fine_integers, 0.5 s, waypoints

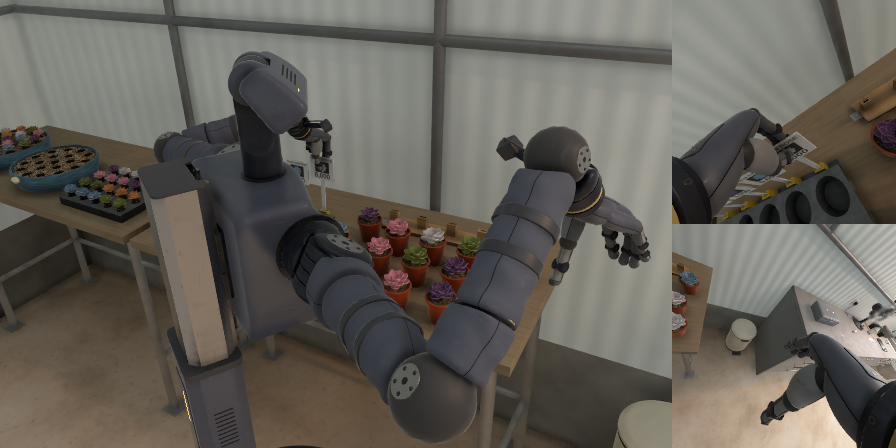R 364 -450 389, 0 0 -100, 100 0 0, 96, tips 15 -12 123, 21 106 124, 4 106 125, -13 107 122, -28 104 102. L 379 491 189, 5 3 -100, -84 -54 -6, 0, tips 15 -39 124, 23 -52 125, 6 -52 125, -10 -42 56, -22 -42 51. Base. Camera -246 -939 875, 36 79 -49, 89 -44 -6
36371,-45032,38946,-22216,-22212,2,9600,1494,-1206,12306,2111,10567,12423,395,10634,12532,-1254,10670,12162,-2815,10436,10222,37867,49131,18916,-27072,14861,-437,0,1479,-3920,12365,2345,-5222,12530,639,-5249,12497,-1048,-4216,5611,-2182,-4171,5119,0,0,0

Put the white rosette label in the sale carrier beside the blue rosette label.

36391,-45059,38927,-22213,-22212,2,9600,1492,-1200,12307,2112,10562,12425,393,10631,12533,-1256,10666,12164,-2816,10434,10224,37909,49258,16159,-27142,15058,-567,0,1479,-4320,12265,2345,-5022,12430,639,-5049,12397,-1070,-4243,5577,-2101,-4071,5186,14,-1,2
